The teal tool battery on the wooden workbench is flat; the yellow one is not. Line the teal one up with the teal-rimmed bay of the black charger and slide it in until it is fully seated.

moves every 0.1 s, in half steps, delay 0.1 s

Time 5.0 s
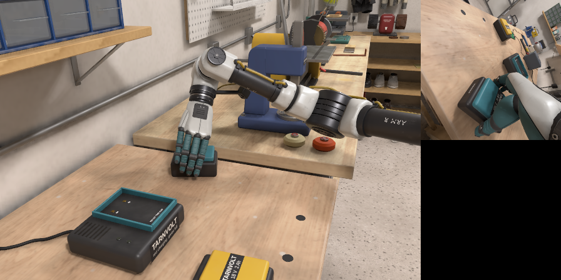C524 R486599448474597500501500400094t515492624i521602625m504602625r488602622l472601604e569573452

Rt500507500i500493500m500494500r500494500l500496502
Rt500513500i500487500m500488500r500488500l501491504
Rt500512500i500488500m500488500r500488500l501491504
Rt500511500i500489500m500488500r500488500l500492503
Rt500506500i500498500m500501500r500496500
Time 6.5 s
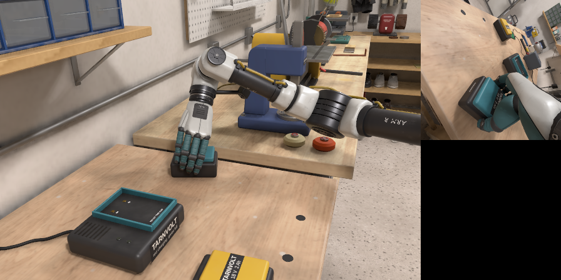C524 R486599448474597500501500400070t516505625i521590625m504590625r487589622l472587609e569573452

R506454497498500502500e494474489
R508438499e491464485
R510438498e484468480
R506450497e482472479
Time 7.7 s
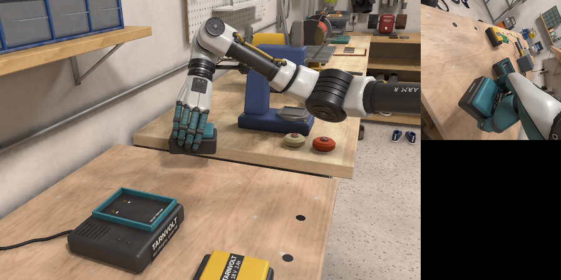C524 R486583448474597500501500400070t515505624i521590626m504590625r487589622l472587609e566560447

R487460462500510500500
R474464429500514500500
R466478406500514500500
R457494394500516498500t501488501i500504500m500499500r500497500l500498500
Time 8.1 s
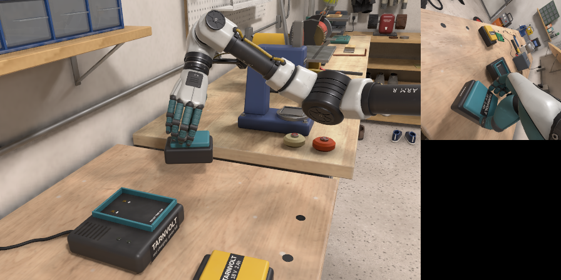C524 R483578440474597502495500400041t514524623i521578625m504583625r487586622l472587609e563561444

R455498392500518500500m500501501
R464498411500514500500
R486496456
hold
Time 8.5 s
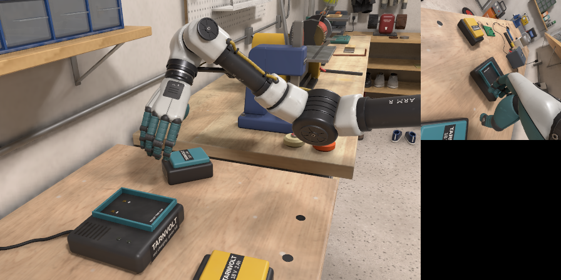C524 R474578420476597505484501401052t515514624i521581625m504582625r487583622l472585609e555568432

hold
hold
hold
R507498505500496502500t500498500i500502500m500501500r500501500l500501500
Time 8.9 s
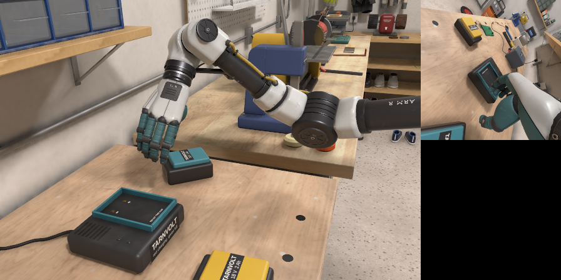C524 R474578419475597505483500401054t515512624i521581625m504582625r487583622l472585609e555568431

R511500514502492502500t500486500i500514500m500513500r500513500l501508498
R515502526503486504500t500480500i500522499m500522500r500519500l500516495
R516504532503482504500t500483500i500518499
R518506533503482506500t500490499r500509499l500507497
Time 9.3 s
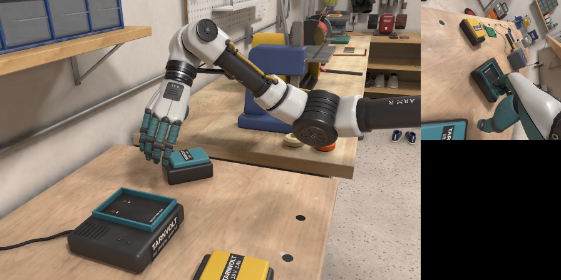C524 R475579421474596504489501401081t515500625i521596626m504595626r487595622l472594607e556568433

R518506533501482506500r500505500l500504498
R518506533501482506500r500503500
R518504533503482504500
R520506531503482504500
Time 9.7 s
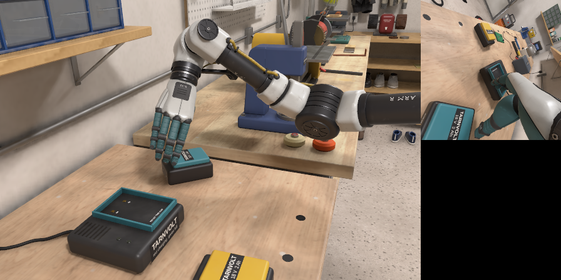C524 R477581429470595501502502400096t515490624i521604625m504604625r487605622l472603603e558566437

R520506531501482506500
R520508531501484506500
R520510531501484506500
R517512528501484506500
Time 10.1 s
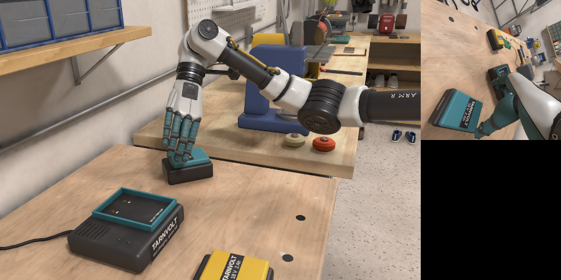C524 R480583436466594499515504401096t515490624i521604625m504604625r487605622l472603603e561564440

R514516524501484506500
R511522518503486506500
R511528514503486506500
R507530507501486506500
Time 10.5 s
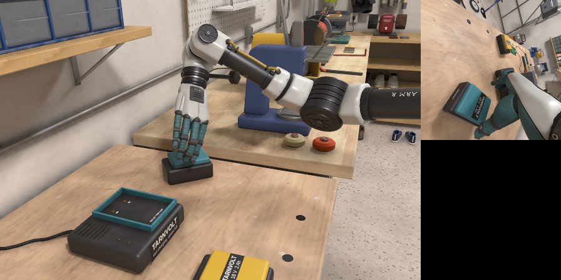C524 R482586440463593495524505403096t515490624i521604625m504604625r487605622l472603603e562563442

R505528503501488504500
R502528500500492502500
R502528498500494500500
R504524497
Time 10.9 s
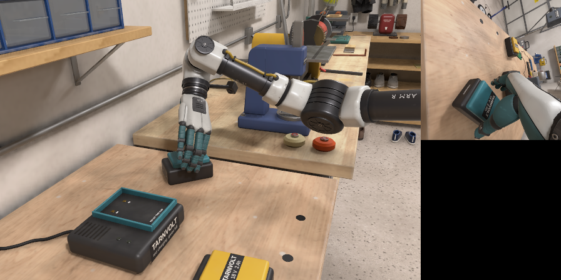C524 R483593442461592493533507406096t515490624i521604625m504604625r487605622l472603603e562565441

R504516497
R504506499
R504500497
hold
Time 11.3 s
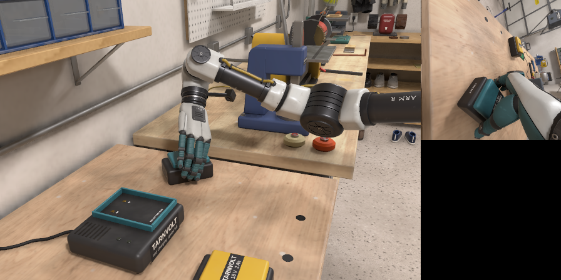C524 R482598442461592492535506407096t515490624i521604625m504604625r487605622l472603603e562567440

hold
Rt500508501i500493501m500494500r500494500l500496502
Rt500514501i500486501m500488500r500488500l500491504
Rt500513500i500487500m500488500r500488500
Rt500510500i500490500m500488500r500489500l500495502
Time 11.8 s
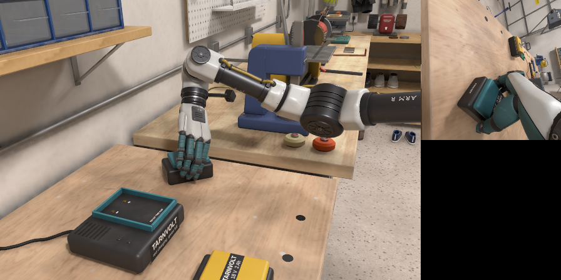C524 R482599442461592492535507406079t515500625i521593626m504595625r487596622l472596606e562567440

Rt500499500i500496500m500493500l501490503
Rt500511501i500495501m500499500l501495502
Rt501526499i500490500m500498499
Rt501536497i500486500m500496500l500501500
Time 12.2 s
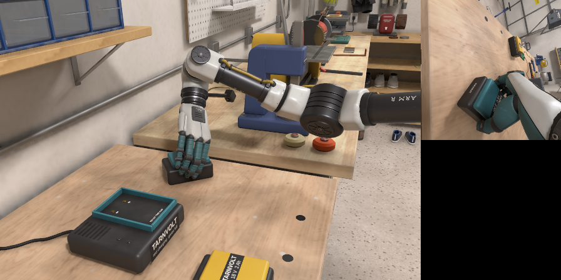C524 R482599442461592492535507406073t515501625i521589626m504589626r487588622l473588609e562567440

Rt501532497i500484500m500494500r500495500
Rt501532496i500481499m500490499l500498500
Rt501531496
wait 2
R504466497500504500500
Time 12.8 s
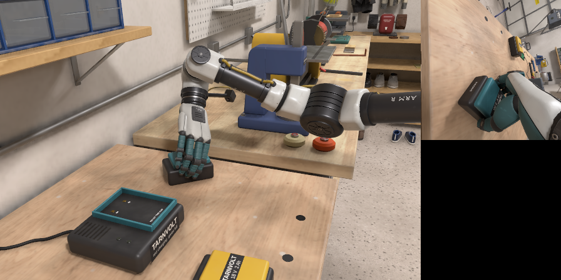C524 R482599442461592492535507407070t516505625i521590625m504590625r487589622l473587609e562567440

R503436493500510500500
R496402478500520502500
R490392455500528500500t499532496r501495500
R475414423500534500500
